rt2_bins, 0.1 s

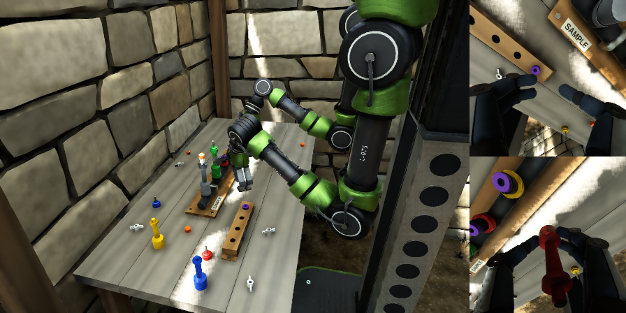R 438 -224 902, -1 -1 -100, -63 -78 1, 23, tips 0 -19 144, 12 21 146, -12 22 146. L 405 58 903, -2 3 -100, 56 -83 -3, 30, tips 0 24 129, 12 -23 131, -12 -23 131. Base. Camera 176 835 1476, 26 -83 -50, -96 -27 -5

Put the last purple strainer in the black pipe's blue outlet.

0 141 137 134 127 129 130 237 128 129 127 128 128 128 128 127 127 125 131 120 127 127 130 193 128 128 128 128 128 128 128 128 128 128 128 128
